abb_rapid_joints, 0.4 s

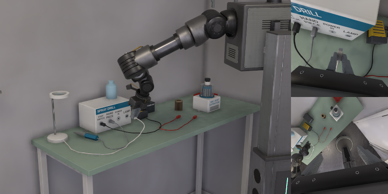R joints 156 -13 -133 82 -27 71 -158, 454 51 630, 0 0 -100, 0 -100 0, 110. L joints 12 64 -37 101 -48 -46 124, 434 527 76, 36 22 -91, 52 -85 0, 17. Torso joints 933. Camera -1563 910 758, 94 -21 -27, -22 -98 0
T_ROB_R: MoveAbsJ [156.4,-13.2,-133.0,81.6,-27.5,70.8,-158.4], vmax, fine, tool0;
T_ROB_R: g_MoveTo 110.0;
T_ROB_L: MoveAbsJ [11.9,64.4,-36.7,100.6,-48.0,-45.6,123.7], vmax, fine, tool0;
T_ROB_L: g_MoveTo 16.8;
Set_torso [932.9];

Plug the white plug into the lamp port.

T_ROB_R: MoveAbsJ [156.4,-13.1,-132.9,81.8,-27.5,70.8,-158.4], vmax, fine, tool0;
T_ROB_L: MoveAbsJ [16.8,58.9,-37.3,92.5,-47.3,-45.4,117.4], vmax, fine, tool0;
T_ROB_L: g_MoveTo 0.0;
